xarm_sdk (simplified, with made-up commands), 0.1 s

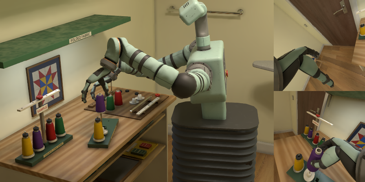R 531 105 218, -8 48 -88, 98 17 1, 32, tips 14 16 104, 18 61 105, 4 62 105. L 409 522 394, 0 0 -100, -71 -71 0, 81, tips 13 10 103, 18 -89 104, 3 -90 105. Base. Camera -64 1917 948, 21 -92 -34, -98 -21 -3
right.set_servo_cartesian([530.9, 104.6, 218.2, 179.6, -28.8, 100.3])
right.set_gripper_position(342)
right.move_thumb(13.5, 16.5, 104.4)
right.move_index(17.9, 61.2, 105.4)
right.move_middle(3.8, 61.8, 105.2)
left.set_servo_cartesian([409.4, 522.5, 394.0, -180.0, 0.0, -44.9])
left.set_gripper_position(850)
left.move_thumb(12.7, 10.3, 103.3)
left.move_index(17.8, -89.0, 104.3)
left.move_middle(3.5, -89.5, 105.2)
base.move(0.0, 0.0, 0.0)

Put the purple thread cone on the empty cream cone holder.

right.set_servo_cartesian([530.8, 104.2, 215.6, 179.6, -28.8, 100.3])
right.set_gripper_position(189)
right.move_thumb(14.8, 29.7, 102.0)
right.move_index(17.7, 52.8, 104.2)
right.move_middle(4.0, 57.2, 104.0)
left.set_servo_cartesian([409.4, 522.5, 393.9, -180.0, 0.0, -44.9])
base.move(-0.1, 0.0, 0.0)
